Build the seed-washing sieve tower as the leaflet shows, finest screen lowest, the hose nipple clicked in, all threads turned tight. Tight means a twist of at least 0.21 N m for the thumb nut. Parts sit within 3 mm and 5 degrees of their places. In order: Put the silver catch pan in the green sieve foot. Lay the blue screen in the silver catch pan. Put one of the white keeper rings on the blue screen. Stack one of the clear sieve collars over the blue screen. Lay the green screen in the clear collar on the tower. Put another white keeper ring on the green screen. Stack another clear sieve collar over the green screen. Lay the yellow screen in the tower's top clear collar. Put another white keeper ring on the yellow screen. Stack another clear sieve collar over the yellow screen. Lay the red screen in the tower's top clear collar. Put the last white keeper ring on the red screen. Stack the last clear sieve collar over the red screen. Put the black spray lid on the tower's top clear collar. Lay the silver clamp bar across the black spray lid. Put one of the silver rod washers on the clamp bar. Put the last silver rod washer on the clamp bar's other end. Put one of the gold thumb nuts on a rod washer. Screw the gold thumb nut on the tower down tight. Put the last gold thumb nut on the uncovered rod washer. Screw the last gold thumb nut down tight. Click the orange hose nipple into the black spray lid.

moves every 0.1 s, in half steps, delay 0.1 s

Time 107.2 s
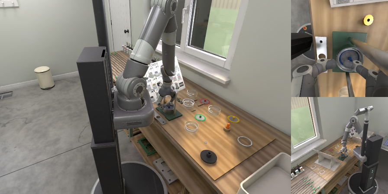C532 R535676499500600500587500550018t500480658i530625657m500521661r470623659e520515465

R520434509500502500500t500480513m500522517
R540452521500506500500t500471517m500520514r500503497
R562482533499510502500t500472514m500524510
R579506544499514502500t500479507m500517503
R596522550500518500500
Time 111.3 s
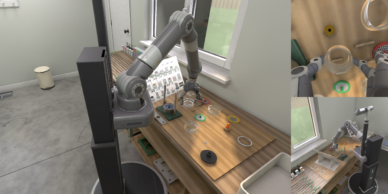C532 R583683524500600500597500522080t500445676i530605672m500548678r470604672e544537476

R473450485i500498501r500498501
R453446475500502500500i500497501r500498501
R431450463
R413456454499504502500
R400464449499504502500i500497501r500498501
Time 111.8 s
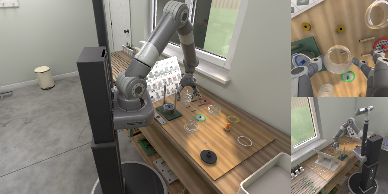C532 R573670518501600500598499521080t500445676i530598675m500548678r470601674e533524469

R396472446499504502500
R402482449
R424498459
R446512471498502501500
R471522484
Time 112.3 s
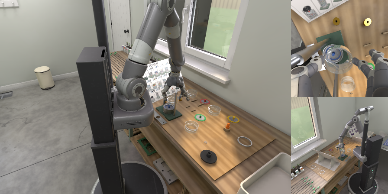C532 R547664505500600501598500519080t500445676i530595676m500548678r470599675e517512460

R489526495
R498516499
hold
R500500500
hold
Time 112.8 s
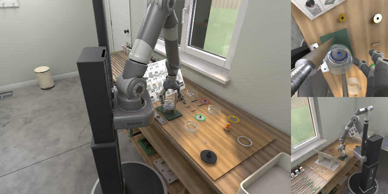C532 R543668503500600499598500518080t500445676i530595676m500548678r470599675e517513462

hold
hold
R500504500
R500510500
R500512500
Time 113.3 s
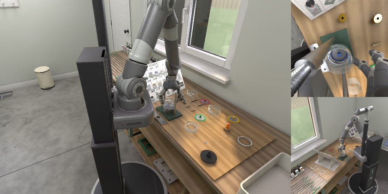C532 R543669503500600500598500518080t500445676i530595676m500548678r470599675e518513463

R500512500
R500512500
R500510500
hold
hold
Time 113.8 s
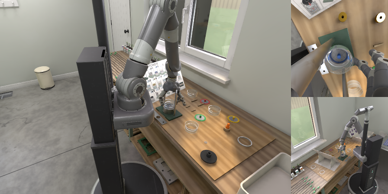C532 R543672503500600499598501518080t500444676i530595676m500548678r470599675e520515465

Rt500512499m500483498r500499500
Rt500504500m500494500
Rt500499500m500501500r500501500
Rt500498500m500502500r500501500
Rt500497500m500503500
Rt500496501m500503500
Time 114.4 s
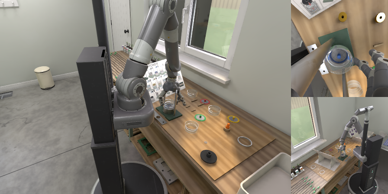C532 R543672503500600500598500518084t500443676i530595676m500550678r470600675e519515465

Rt500496501m500503500
R500500500t500495500i500508496m500506500r500507496
R500498500t500496499i500519490m500510500r500514492
R500486500i500520488m500508500r500519488
R500470500t500492499i500522484m500494500r500520485
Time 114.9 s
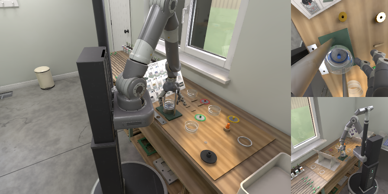C532 R543672503500600499598500518095t500438676i530602673m500556678r470605672e520515465

R507442498t500500499m500488500
R516416494500504500500t500502500m500488500
R534400488500508500500t500509500m500488493
R552398483500514500500t500512500m500488487
R568408479499522502500t500512500m500487483
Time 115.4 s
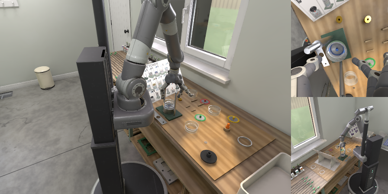C532 R547654502500600500599500515087t500436676i530624657m500547677r470624657e510508453

R576426477499526502500t500511500m500489488
R581456476500530500500t500509499m500490494
R581486476500532500500t500512490m500490498
R579524475498532499500t500512486m500494499
R575558476498532499500t500512484m500495500
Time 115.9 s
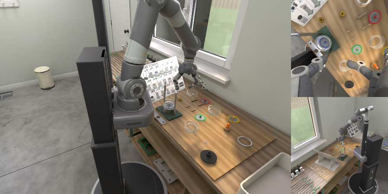C532 R565638496500600501600500492057t500450675i530624657m500530661r470625657e508506447

R570586479500530500500t500511489m500497500
R565604480500526500500t500508494
R561610479501522498500t500507498
R559610480501520496500t500505500
R555600481501518496500t500505501
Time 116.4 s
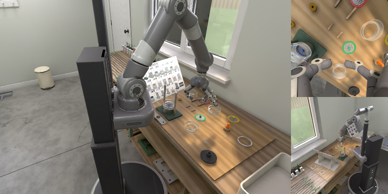C532 R586661490499600500593501464031t500468657i530624657m500523660r470625657e531518456

R547586486501512498500t500503500m500498499
R531560492501506498500t500505499i500497503m500494498r500498502
R516538494501504498500t500501500i500501500m500499500r500499500
R505516497t500503499i500497503m500495498r500498502
Rt500501501i500501499m500503501r500502498
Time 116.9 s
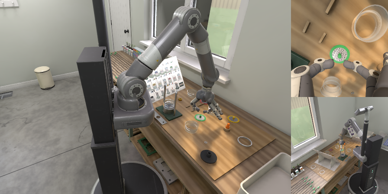C532 R596681487499600500589501454022t500474657i530623658m500520659r470623658e546531461

Ri500501499r500505496
Rr500504497
R500504500r500502498
R500514500
R498526499
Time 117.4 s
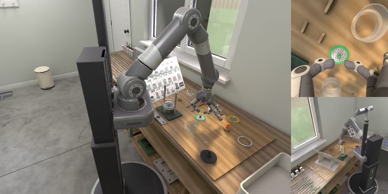C532 R597682486500600500589500454024t500475658i530624657m500522660r470625657e547531461

R498532499r500502498
R501532498
R501526498
R500516500
R498508499
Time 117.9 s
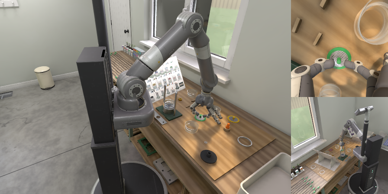C532 R596689486499600500589501454024t500475658i530625657m500522660r470623659e551536463

hold
R500500500
Rt500505500m500496501r500502498
hold
Rt500505500m500495500
Rt500504500m500494500
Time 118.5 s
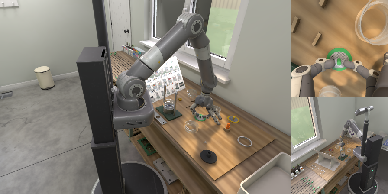C532 R596691486500600500589500454019t500478658i530625657m500520661r470622659e551537463

Rt500503500m500494500
Rt500503500m500495500
Rt500504499m500494499
Rt500501499i500499501m500497498r500502498
Rt500503497i500493506m500493496r500499501
Rt500504496m500491494r500495504
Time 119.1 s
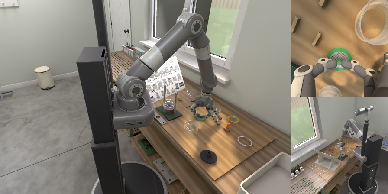C532 R596690486500600500589500454009t500482659i530625657m500514661r470622660e551537463

Ri500493506r500492506
Rt500506497i500492506m500490495r500491507
Ri500492506r500492506
Rt500505498i500492506r500492505
Ri500492505r500496503
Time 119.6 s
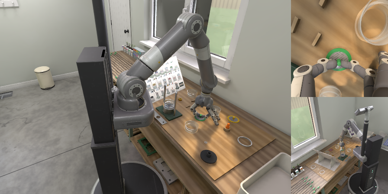C532 R596691486500600500589500454007t500482657i530614666m500513660r470612667e551537463

R500498500i500492505r500497502
R500486500r500495503e497490489
R498470501i500494504r500498501
R485446502500496500500
R469424508500494500500r500498501
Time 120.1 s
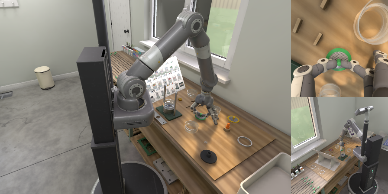C532 R597688486500600500589500454007t500482657i530605672m500513660r470605672e550534461

R452406516500488500500i500500499
R439400521500482500500
R432398521499476502500i500501499r500497501
R430398521499474502500i500496502r500497501
R430398521499472502500
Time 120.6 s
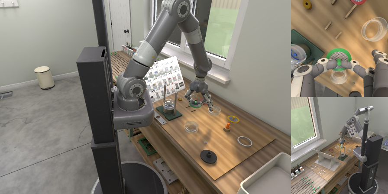C532 R583662491501600501594500467007t500482657i530602673m500513660r470603673e530517456

R430398521499470502500r500496502
R430398521499470502500t500505498i500497501r500495502
R430400523498470501500
R430414523497470503500
R430436521499472504500i500498501r500498501
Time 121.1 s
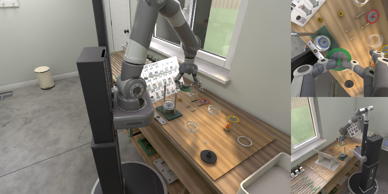C532 R564635496501600501600499494007t500482657i530596676m500513660r470596676e504504445

R432474521499474502500
R434512522499478502500
R445554519499484502500
R459586514499490502500
R478610507
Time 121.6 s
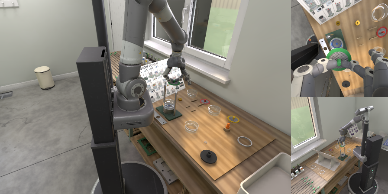C532 R546632502501600500599499516007t500482657i530594677m500513660r470594676e495503442

R493618502
R500610500
R500594500
R499566498
R501540498
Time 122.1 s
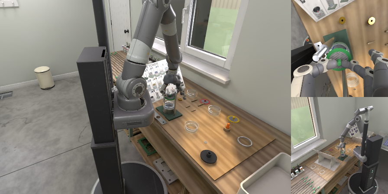C532 R543661503499600499598501518007t500482657i530594677m500513660r470594677e513510457

R502518501
hold
hold
hold
R501504498
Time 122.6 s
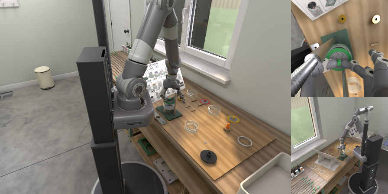C532 R543666503500600500598500518007t500482657i530594677m500513660r470594677e517512460

R501510498
R501514498
R500516500
R500516500
R500516500
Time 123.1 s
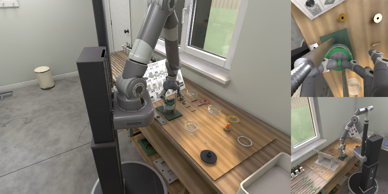C532 R543669503500600500598500518007t500482657i530594677m500513660r470594677e518513462

R500514500
R500510500
R500506500
hold
hold
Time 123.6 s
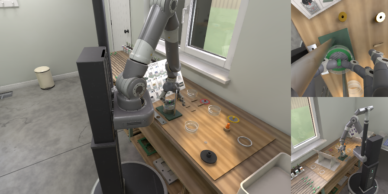C532 R543672503500600500598500518007t500482657i530594677m500513660r470594677e520515465

hold
Rt500502499m500495497
Rt500501500m500499500
Rt500498500m500501500
Rt500497500m500503500
Rt500496500m500504500
Rt500496500
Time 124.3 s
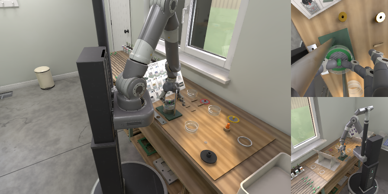C532 R543672503500600500598500518010t500480657i530594677m500514660r470594677e520515465

Rm500503500
Rt500497500m500503500
hold
hold
R501492498
R501478498
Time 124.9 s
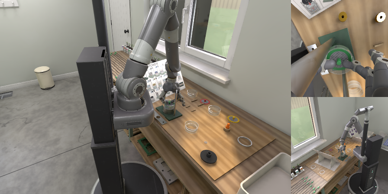C532 R543672503500600500598500518018t500477657i530594677m500518659r470594677e520515465

R500452500t500501501i500511494m500502501r500511494
R498422501t500502501i500517491r500517491
R496396509i500517491r500517491
R489382518i500516489r500516489
R480380536499498502500i500513490r500514489
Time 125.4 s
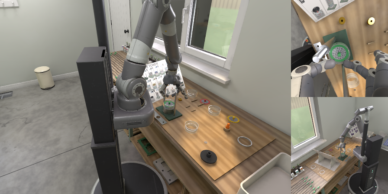C532 R543659503500600500598500518019t500477658i530606671m500520660r470606671e509508454

R471386554499496502500i500510492r500512491
R460402574498494501500i500508493
R451420591498494501500r500504497
R444438601499492502500
R440454610499490502500
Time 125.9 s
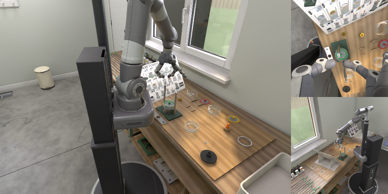C532 R535629517500600500598500521019t500478658i530623659m500520660r470624658e496503447

R437466612499490502500
R436474616500488500500
R436478616502488501500
R436484616502488501500
R437490614502488501500
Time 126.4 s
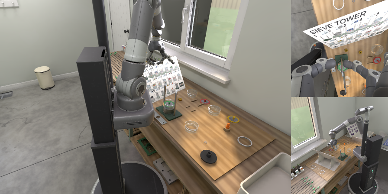C532 R517618550500600499595500531019t500478658i530624657m500520660r470625657e502508462

R436498616502488501500
R436508616502488501500
R437520614502488501500
R440538608502490501500
R444558601502492501500
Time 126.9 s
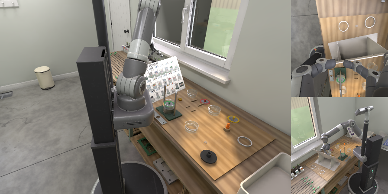C532 R499618582500600499591501542019t500478658i530624657m500520660r470625657e504522488

R452580587502494501500
R463600569
R475616549504498499500
R483626533
R491630518504498501500
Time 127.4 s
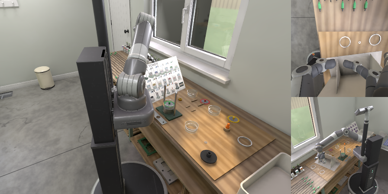C532 R487642604500600499589501546019t500478658i530624657m500520660r470625657e499544511

R497632510e512562532
R501626502e513560528
R502612499e510556525
R503588497
R502558499
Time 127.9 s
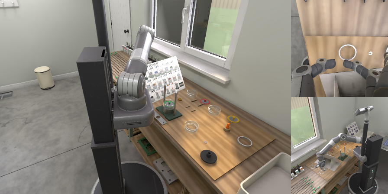C532 R485676607500600499588501547019t500478658i530624657m500520660r470625657e500562520

R502532499
hold
R501502498
hold
hold
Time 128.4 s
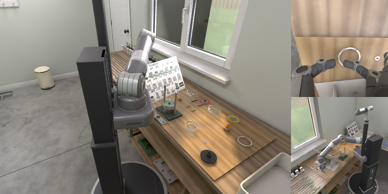C532 R486684607500600500588500547019t500478658i530624657m500520660r470625657e500567522

R499512498
R499524498
R499530498
R500528500
R500522500
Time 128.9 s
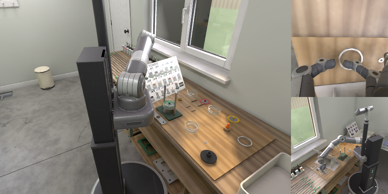C532 R485689606500600500588500547019t500478658i530624657m500520660r470625657e500569522

R501516498
hold
hold
hold
R500500500t500505500m500495500
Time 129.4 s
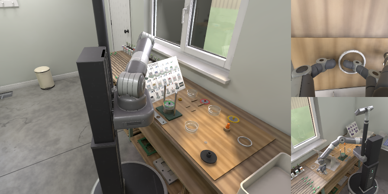C532 R485692606500600500588500547019t500478658i530624657m500520660r470625657e500571523

hold
Rm500495500
Rt500504500m500495500
Rt500503500m500495500
Rt500503500m500495500
